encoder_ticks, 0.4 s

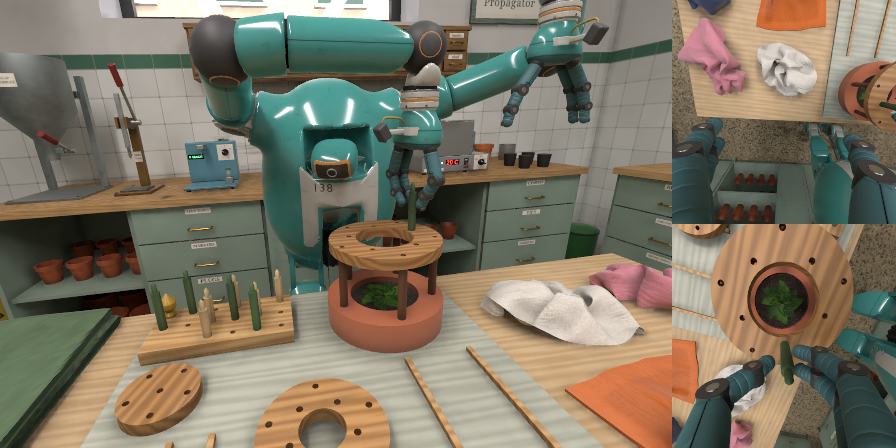R joints 110 25 -77 88 -75 88 66, 387 81 1029, -4 0 -100, -94 -34 4, 19, tips 0 -18 146, 12 17 147, -12 18 147. L joints 98 92 -60 110 -66 106 -45, 370 337 1157, 0 0 -100, 0 -100 0, 126, tips 0 75 145, 12 -74 147, -12 -74 147. Torso joints 481. Base. Camera 900 -151 1160, -94 17 -30, 19 98 -4
3302,2330,1169,3047,1199,3047,2794,19,0,-18,146,12,17,147,-12,18,147,3166,3097,1362,3301,1300,3256,1540,126,0,75,145,12,-74,147,-12,-74,147,481,0,0,2048

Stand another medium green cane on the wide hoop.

3308,2407,1194,3095,1218,3088,2718,19,0,-18,145,12,18,146,-12,18,147,3167,3095,1362,3300,1300,3257,1541,126,0,75,145,12,-74,147,-12,-74,147,481,0,0,2048
